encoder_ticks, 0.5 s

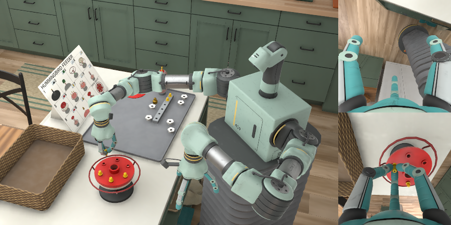R joints 81 42 -72 79 -143 126 62, 575 -304 181, -1 0 -100, -33 94 0, 7, tips 0 -12 147, 11 6 147, -9 5 147. L joints 109 36 -86 111 -112 121 -54, 430 143 324, 0 0 -100, 0 -100 0, 142, tips 0 82 147, 71 -41 147, -71 -41 147. Torso joints 387. Base. Camera 921 884 1362, -37 -68 -63, -88 47 1
2970,2521,1230,2943,421,3476,2752,7,0,-12,147,11,6,147,-9,5,147,3285,2452,1068,3315,772,3427,1435,142,0,82,147,71,-41,147,-71,-41,147,387,0,0,2048

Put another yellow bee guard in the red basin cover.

2956,2476,1229,2882,414,3440,2755,0,0,-3,142,0,-1,141,2,-1,141,3285,2453,1069,3316,773,3427,1435,142,0,82,147,71,-41,147,-71,-41,147,387,0,0,2048
